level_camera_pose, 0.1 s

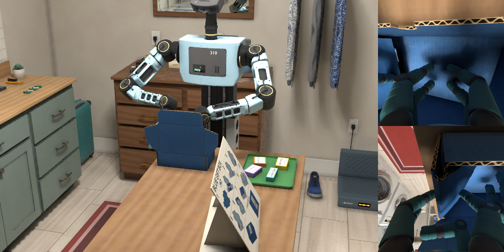R -137 921 2111, -14 82 -55, 97 -1 -26, 40, tips 20 -14 129, 19 42 132, -19 -21 85, -19 -49 131. L -5 960 2088, -25 97 6, 93 26 -25, 22, tips 18 18 131, 19 -21 131, -19 -20 131, -19 19 131. Base. Camera 1842, 0 36 93, 100 1 0
R466730778486582445597499474040t500500500i500500500m500500500r500500500 L499740772475597506593526475022t500500500i500500500m500500500r500500500 B500500500

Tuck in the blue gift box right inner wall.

R466730778486582445597500474042t499499501i500501500m500500501 L500742772475597506593526475034t500512502r500511502
